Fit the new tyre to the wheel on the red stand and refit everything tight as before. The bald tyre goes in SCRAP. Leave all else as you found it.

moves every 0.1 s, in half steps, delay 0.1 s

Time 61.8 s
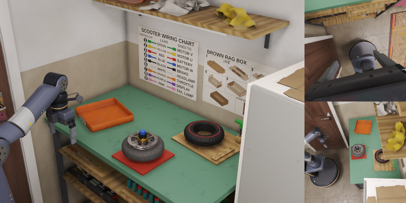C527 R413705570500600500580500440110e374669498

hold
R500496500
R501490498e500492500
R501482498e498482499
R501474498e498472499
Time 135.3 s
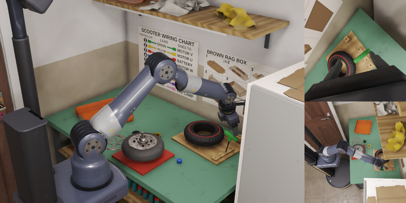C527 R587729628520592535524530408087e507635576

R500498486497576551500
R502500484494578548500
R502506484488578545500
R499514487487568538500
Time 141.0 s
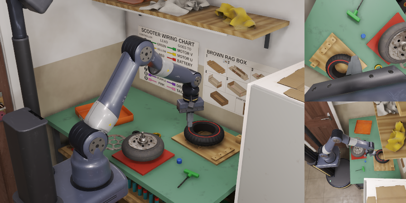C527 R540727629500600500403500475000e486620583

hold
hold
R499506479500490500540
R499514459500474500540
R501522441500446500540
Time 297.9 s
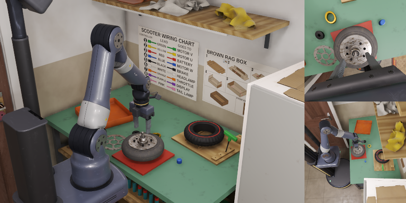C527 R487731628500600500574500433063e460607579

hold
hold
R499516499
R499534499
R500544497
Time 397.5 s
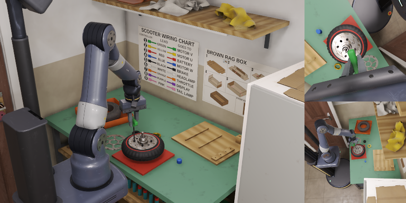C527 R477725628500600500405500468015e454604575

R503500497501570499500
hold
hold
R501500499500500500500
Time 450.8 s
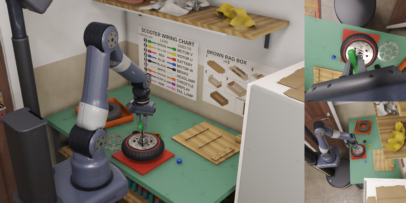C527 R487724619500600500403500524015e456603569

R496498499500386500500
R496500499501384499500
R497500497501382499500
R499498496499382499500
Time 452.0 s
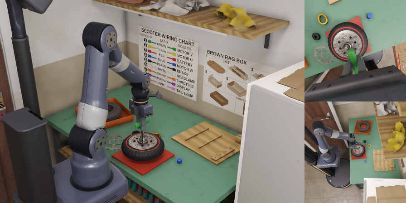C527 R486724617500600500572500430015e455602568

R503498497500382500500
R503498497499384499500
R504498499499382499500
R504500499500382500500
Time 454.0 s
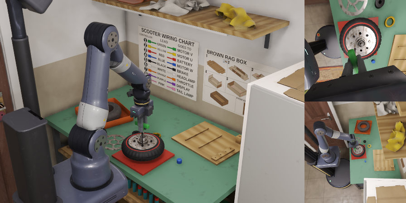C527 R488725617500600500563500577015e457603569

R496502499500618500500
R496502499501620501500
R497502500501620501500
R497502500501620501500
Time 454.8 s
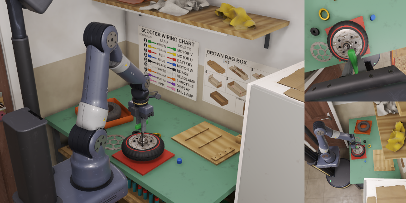C527 R486725617500600500564500423015e456603569

R500502503501620501500
R500502503503620500500
R500502503501618499500
R503502503501620501500
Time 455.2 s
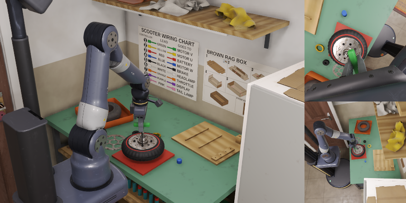C527 R486725618500600500481500402015e456603569

R503502503501618501500
R504502501503618500500
R503502500501618499500
R503502500501620499500
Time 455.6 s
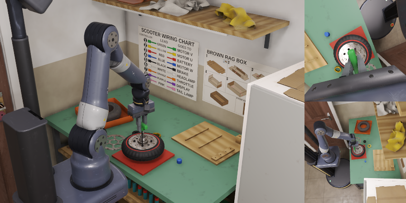C527 R487725618500600500413500451015e457603570

R504502499500620500500
R504502499501610501500
R503502497501568501500
R501502499501526499500
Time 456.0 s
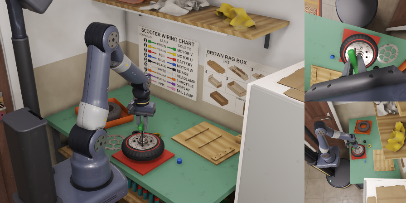C527 R487725618500600500405500530015e457603570

hold
hold
R501494499500494500500
R500488500500482500500
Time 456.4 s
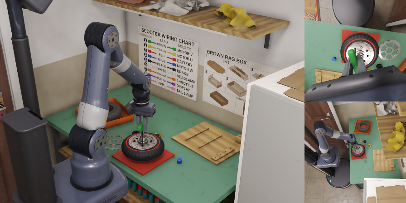C527 R487725618500600500406500534015e457603570

R500490500500444500500
R499496499500404500500
R496498499500386500500
R496498499500386500500
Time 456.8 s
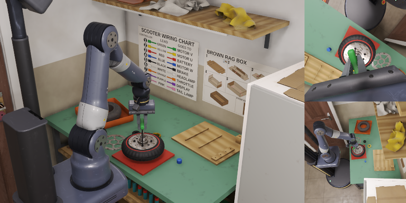C527 R487724619500600500401500483015e456603569

R497498497500384500500
R499500496500384500500
R499500496501384499500
R499498496501382499500
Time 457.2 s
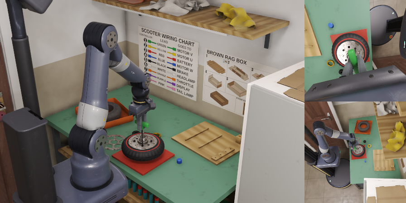C527 R486724618500600500450500413015e456603569

R499498496499384499500
R500500494499382499500
R501500496500382500500
R501498496500384500500
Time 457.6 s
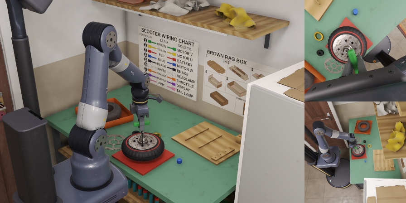C527 R486724618500600500535500406015e455603568

R501498496499384499500
R501500496499382499500
R503500497500380500500
R504500499500382500500
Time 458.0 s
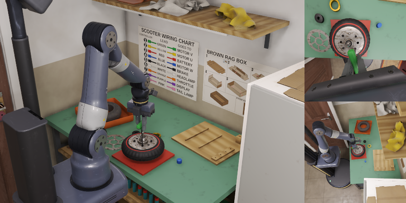C527 R486724617500600500595500468015e456602568

R504498499500384500500
R504498499499382499500
R503500500500384497500
R501500501500384500500
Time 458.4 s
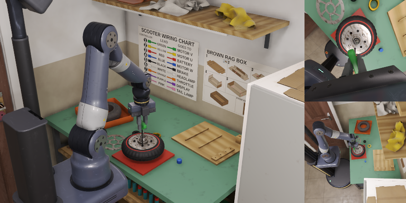C527 R487724617500600500585500553015e456603568

R503498500500382500500
R503498500500382500500
R501500501500382500500
R500504503501392499500
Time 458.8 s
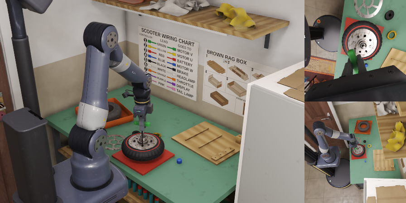C527 R488724617500600500514500599015e456603568

R500508500501432499500
R500510497500476500500
R501506499500504500500
R501502499500522500500
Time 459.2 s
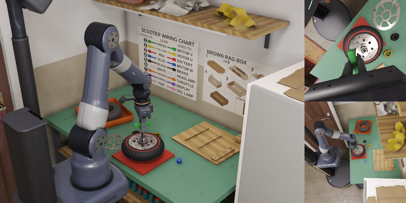C527 R488725618500600500473500596015e457603569

R500502497500558500500
R499502496500596500500
R499502496500614500500
R499502496500618500500
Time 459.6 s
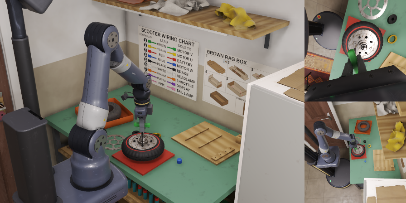C527 R488725617500600500524500597015e457603569

R497502497501620501500
R497502497501620501500
R497502497501620501500
R496502499501618501500
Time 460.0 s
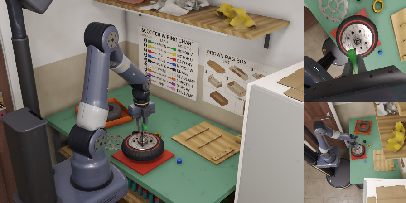C527 R487725617500600500591500542015e457603569

R497502500501616501500
R497502500501616501500
R497502503501618501500
R497502503501618501500
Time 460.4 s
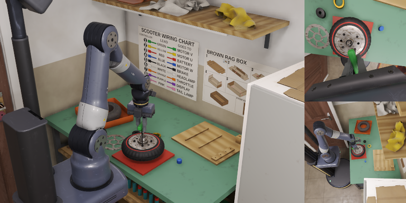C527 R487725617500600500591500458015e456603569

R499502501501620501500
R500502503501618501500
R500502503501618501500
R500502503503618500500
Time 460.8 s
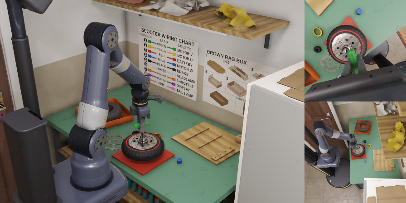C527 R486725618500600499525499403015e456603569

R500502503503618500500
R503502503503618500500
R503502503501618501500
R504502501501618501500
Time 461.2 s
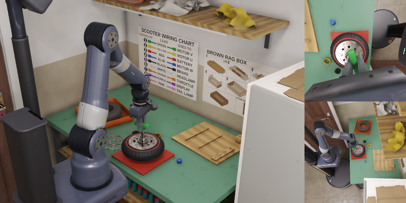C527 R486725618500600500441500419015e457603570

R503502500501618499500
R503502500501620499500
R504502499500618500500
R504502499501610501500
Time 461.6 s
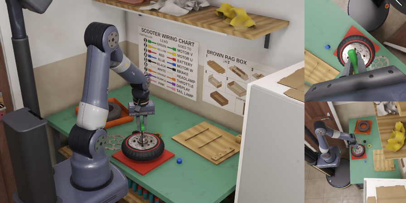C527 R487725618500600500400500494015e457603570

R503502497503570500500
R501502499501526499500
hold
hold
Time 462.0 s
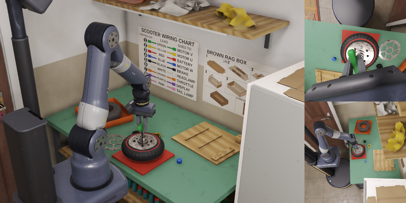C527 R487726618500600500406500535015e457603570

R501494499500494500500
R500488500500482500500
R500488500500442500500
R499494499500404500500
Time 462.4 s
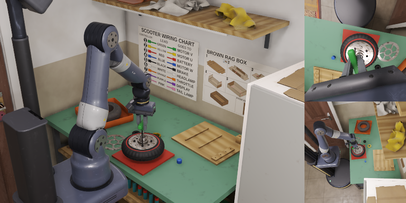C527 R487724619500600500403500523015e457603569

R497498497500388500500
R496500499500382500500
R496500499500384500500
R497500497500384500500
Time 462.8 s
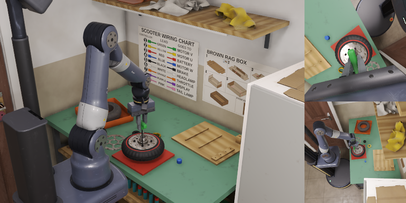C527 R487724619500600500418500443015e456603569

R499498496500382500500
R499498496500382500500
R500500494500384500500
R500500494501384499500
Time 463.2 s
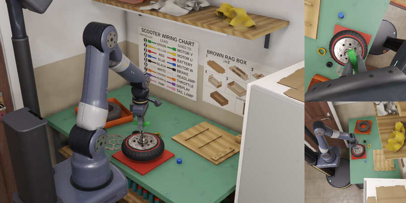C527 R486724618500600500492500400015e456603568

R501500496501382499500
R501498496499382499500
R503498497499382499500
R503498497500382500500
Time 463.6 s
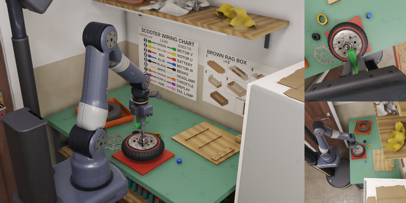C527 R486724617500600500572500430015e456603568

R503500497500382500500
R503500497499382499500
R503500497499384499500
R503498497500382500500
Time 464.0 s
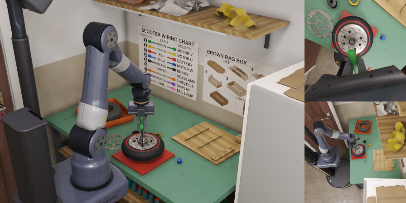C527 R487724617500600500599500511015e456603568

R503498500500382500500
R503500500501382499500
R501500501500382500500
R501498501500382500500
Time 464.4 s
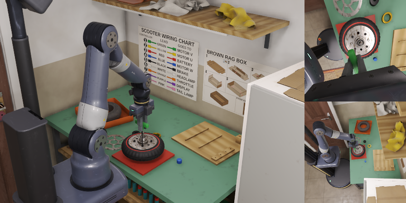C527 R487724617500600500554500584015e456603568

R501500501501384499500
R501502501501392499500
R500508500499432499500
R500510500
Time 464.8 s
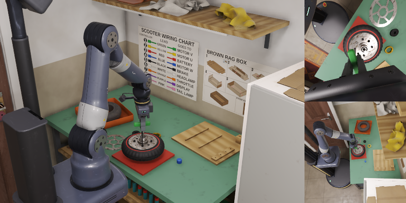C527 R488724618500600500477500597015e456603569

R501506499500504500500
R501502499501520501500
R500502497501558501500
R499502496500596500500
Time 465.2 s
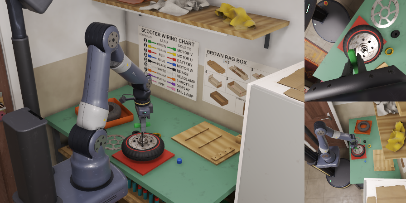C527 R488726618500600500485500599015e457603570

R499502496500612500500
R499502496501616501500
R497502497501618501500
R497502497500618500500
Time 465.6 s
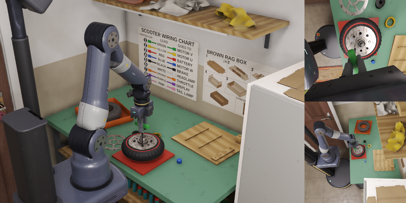C527 R488726617500600500562500578015e457603569

R496502499500618500500
R496502499501616501500
R497502500501616501500
R497502500501616501500
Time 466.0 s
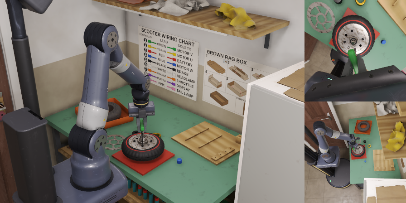C527 R487726617501600500600499503015e456603569

R497502500501618501500
R499502501501618501500
R499502501501620501500
R499502501503618500500
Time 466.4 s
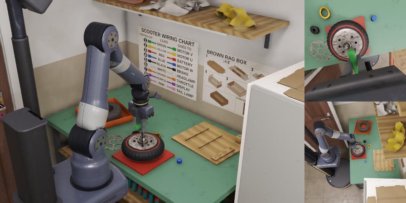C527 R486726617500600499566500425015e456603569

R499502501503616500500
R500502503501616501500
R501502504501618501500
R503502503501616501500
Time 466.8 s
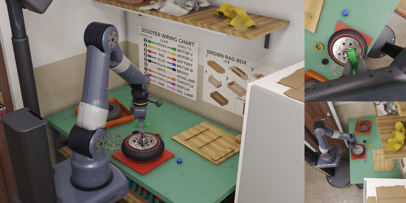C527 R486726618500600500486500401015e457603570

R503502503503616500500
R501502501501614499500
R503502500501600499500
R503502500501584501500
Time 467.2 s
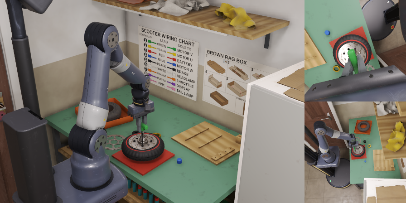C527 R486726618500600500417500444015e457603570

R503502500501574501500
R503502500500564500500
R501502499501540499500
R501502499501518499500
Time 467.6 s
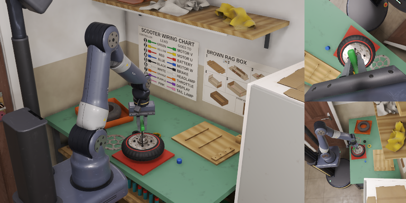C527 R487726618500600500401500490015e457603570

hold
R500502500500504500500
hold
R500502500500500500500
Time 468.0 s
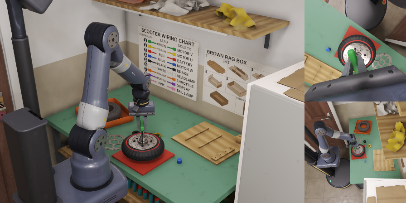C527 R487726618500600500400500493016e457603570

R500502500500488500500
R500500500500476500500
R501500499500480500500
hold
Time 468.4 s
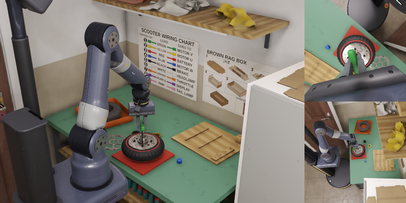C527 R487726619500600500402500482016e457603570

hold
hold
R500486497
R501472499501496499500
R511458500501476499500
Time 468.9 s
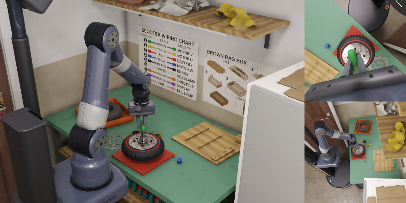C527 R487725618500600500402500481015e456603569

R530452502500450500500
R561464505499424501500
R588480509499406499500
R603496511499394499500
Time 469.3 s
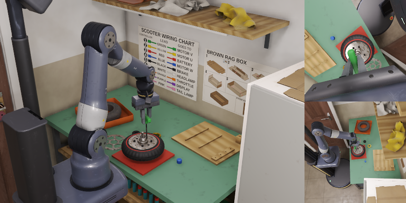C527 R494716619500600501415500448015e456602566

R607504510499388499500
R609512511499388499500
R610514513500386497500
R607518513501386499500
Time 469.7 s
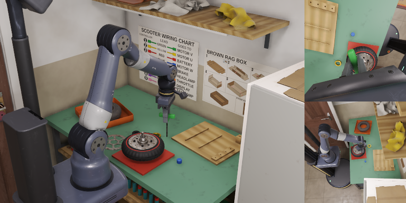C527 R517717622500600500480500402015e469607573

R606518511501386499500
R606520511499386499500
R609520511500384497500
R606522511500388497500
